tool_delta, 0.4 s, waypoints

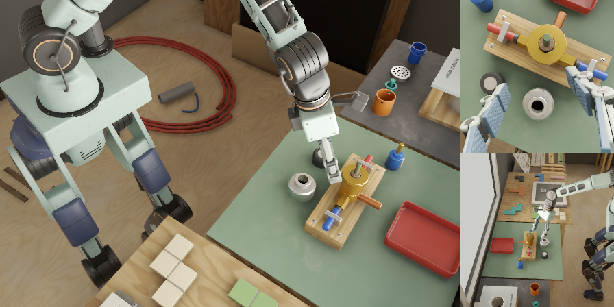R 209 711 561, 33 94 -1, 6 -3 -100, 80. Base. Camera 851, 0 78 63, 100 0 0

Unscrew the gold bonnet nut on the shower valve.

R565528484507462488500 B500500500
